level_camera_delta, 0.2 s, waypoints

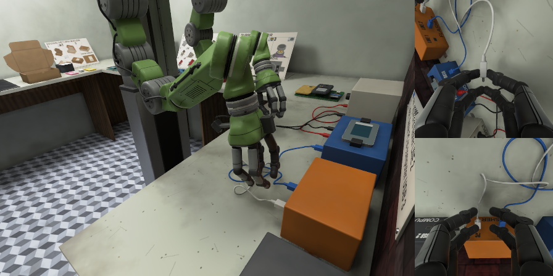R 96 310 374, 24 96 -18, 61 0 79, 20, tips 18 -18 146, 18 18 146, -18 18 146, -18 -17 146. L 207 305 687, 17 83 -54, -27 56 78, 5, tips 19 9 145, 18 -12 145, -18 -4 147, -18 5 147. Base. Camera 1244, -3 48 87, 100 7 0

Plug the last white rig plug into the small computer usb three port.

R505479547505497497502t500499501i500502501m500501501r500498501 L493494459474531496495t500473483i500538474m500542466r500458466 B500500500
